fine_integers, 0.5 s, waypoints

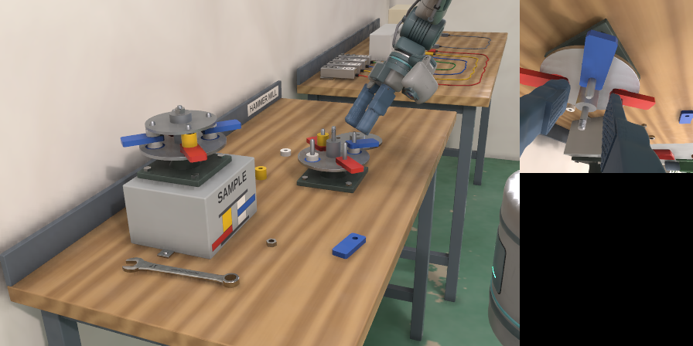R 471 -212 120, 39 47 -79, -70 71 7, 40. Camera 174 982 530, 39 -84 -39, -91 -40 -4
47141,-21169,11980,-9384,23583,4093,3971

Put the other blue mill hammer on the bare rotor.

44515,-9350,13073,-11057,22802,4292,3970
